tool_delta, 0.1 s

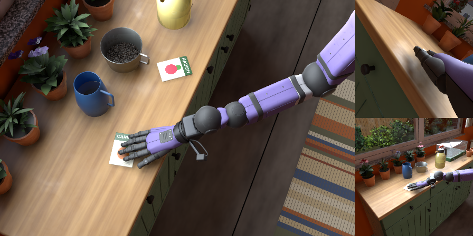R -52 1264 385, -20 97 -10, -97 -21 -14, 27, tips 56 104 74, 26 140 92, 4 152 94, -19 143 90, -40 120 81. Base. Camera 2090, 1 93 38, 100 -1 0

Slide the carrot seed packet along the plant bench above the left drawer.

R554508508500496513499t500500500i500500501m501497503r502498503l501500500 B500500500
